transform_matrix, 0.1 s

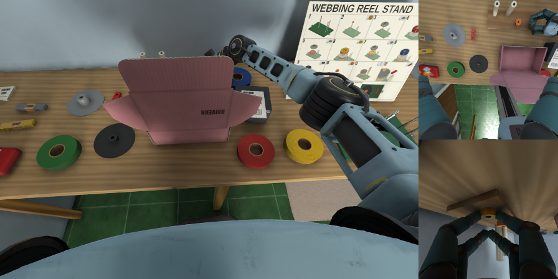R 687 -11 839, 36 64 -68, -87 50 0, 20, tips 18 -18 131, 19 18 131, -19 6 130, -19 -6 130. L 500 224 1181, 0 0 -100, 0 -100 0, 112, tips 19 94 113, 19 -95 113, -19 -95 113, -19 95 113. Base. Camera 120 -5 1304, 49 -4 -87, -9 -100 0
right matrix: -0.340 -0.869 0.360 0.687 -0.590 0.495 0.638 -0.011 -0.732 0.005 -0.681 0.839; gripper: 0.020; thumb: 0.018 -0.018 0.131; index: 0.019 0.018 0.131; middle: -0.019 0.006 0.130; ring: -0.019 -0.006 0.130
left matrix: 1.000 0.001 -0.002 0.500 0.001 -1.000 -0.001 0.224 -0.002 0.001 -1.000 1.181; gripper: 0.112; thumb: 0.019 0.094 0.113; index: 0.019 -0.095 0.113; middle: -0.019 -0.095 0.113; ring: -0.019 0.095 0.113
base: 0.000 0.000 0.000

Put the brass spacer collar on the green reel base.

right matrix: -0.340 -0.869 0.360 0.686 -0.590 0.495 0.638 -0.016 -0.733 0.004 -0.681 0.852; gripper: 0.005; thumb: 0.018 -0.012 0.129; index: 0.019 0.008 0.128; middle: -0.019 -0.001 0.127; ring: -0.019 0.000 0.127
left matrix: 0.999 -0.034 -0.011 0.503 -0.034 -0.999 0.000 0.227 -0.011 0.000 -1.000 1.175; thumb: 0.019 0.081 0.122; index: 0.019 -0.082 0.122; middle: -0.019 -0.082 0.122; ring: -0.019 0.082 0.122
